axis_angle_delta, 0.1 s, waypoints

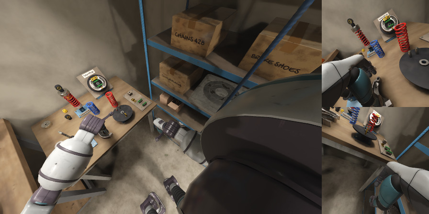R 410 -232 706, 1 0 -100, 99 -10 1, 19, tips 21 30 153, 23 85 155, 9 54 93. L 612 106 819, 0 -1 -100, -93 -37 0, 77, tips 21 -10 154, 30 -107 155, 6 -107 155. Base. Camera 123 -43 1507, 46 -34 -82, -59 -81 0

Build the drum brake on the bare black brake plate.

right position: 0.0 0.0 0.0; rotation: -0.44 0.03 0.90 0.3; gripper: 2.0; thumb: 0.0 0.0 0.0; index: 0.1 0.0 0.0; middle: 0.0 0.1 -0.1
left position: -0.2 -0.2 -1.0; rotation: 0.22 0.03 0.98 2.7; gripper: 10.4; thumb: 0.0 1.6 0.0; index: 0.0 -1.5 0.0; middle: 0.0 -1.5 0.0
base: 0.0 0.0 0.0
